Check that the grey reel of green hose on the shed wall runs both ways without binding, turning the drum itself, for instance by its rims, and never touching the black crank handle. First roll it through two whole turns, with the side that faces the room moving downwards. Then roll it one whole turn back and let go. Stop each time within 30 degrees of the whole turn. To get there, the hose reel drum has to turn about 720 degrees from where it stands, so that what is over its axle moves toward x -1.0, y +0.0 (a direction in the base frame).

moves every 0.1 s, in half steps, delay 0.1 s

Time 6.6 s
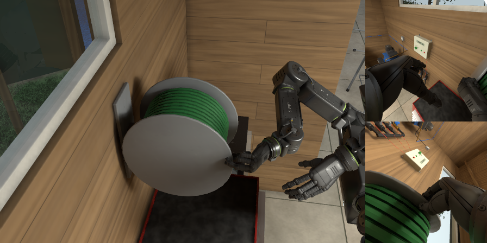C539 R527697437402496518482502402002t513528604i521543606m505543604r492535548l482534544e589682526 L564677407440567543558500581081t513510603i518411604m503411605r489410602l476412586e645669349

R446678517513496577500e428710495
R415666523515498577500e449728495
R384652531515502579500e471706479 Le499502498
R373626535518502574500t502516495i497490496m499493497e488660458
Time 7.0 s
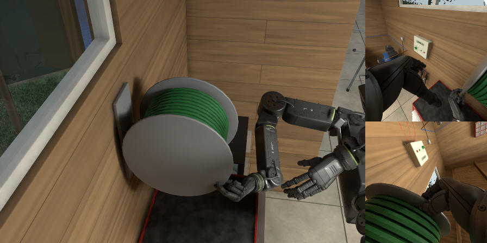C539 R518723439414452514483500401002t512528604i521543606m505543604r492535548l482534544e577713525 L563677407440567543558500581081t513510603i518411604m503411605r489410602l476412586e645669349

R376594534517502564500t500499500i500499500m500499500e492614434
R400562527515500548500t500499500i499501500m501500500e499582434
R431534521509500535500t500499499i499502500m500501499e503558441
R469516515t500498500m500501499e503536466 L510496506
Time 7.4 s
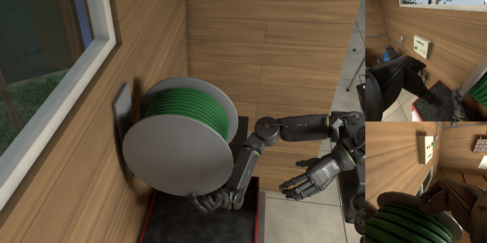C539 R498738444437423510482502402006t512526604i521544606m505545605r492535548l482534544e575736516 L562678407440568543558500581081t513510603i518411604m503411605r489410602l476412586e645669349

R502502506501502502500t500498500i501505501m500502499
R535490499498502484500t501494500i500513499m500509500r500500502l500500501
R566476492494502469500t501497501i500510497r500499503l500499504
R598450486490502455500t501500500i499510498m500506501e508464575
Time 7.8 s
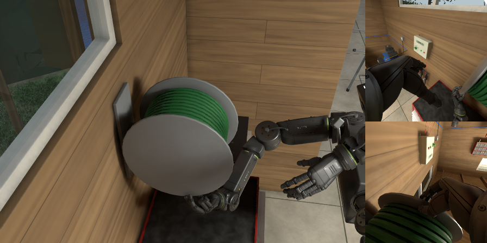C539 R498738444436424510482503402016t512523604i521551607m505551604r492534549l482534544e575739514 L563677407440567543558500581081t513510603i518411604m503411605r489410602l476412586e645669349

R624418477486500442500i499503500r500500505e510444574
R631386473485498429500t500501500r500500504e506418554
R626358474485498423500i500498500l500500501e505386534 Le498494499
R602340479487498423500r500500502l500500501e508356512
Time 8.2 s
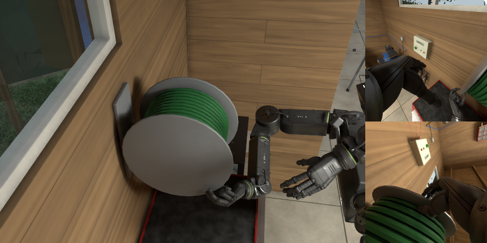C539 R516725441414452516481500402020t513523604i520556605m505555605r492534554l482533548e577731526 L563677408440568543558500581081t513510603i518411604m503411605r489410602l476412586e645669349

R573328486487498423500l500500501e521326501
R540322493487498421500l501500502e535324492
R506316500484498419500e545338484
R473320507482498420500
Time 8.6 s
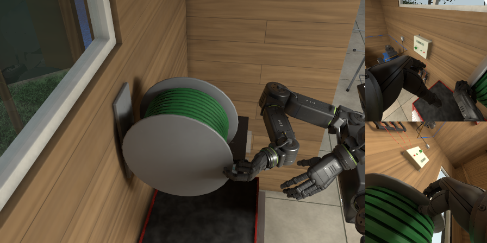C539 R526697438402495518482501402019t513523604i520555605m505555605r492534555l482533549e579704528 L563677407440568543558500581081t513510603i518411604m503411605r489410602l476412586e645669349

R444326513480498420500
R424348517480498427500t500505500i500496500m500496500
R416380519483498436500
R424420517487498452500t500505500i500495500m500495500e509462390
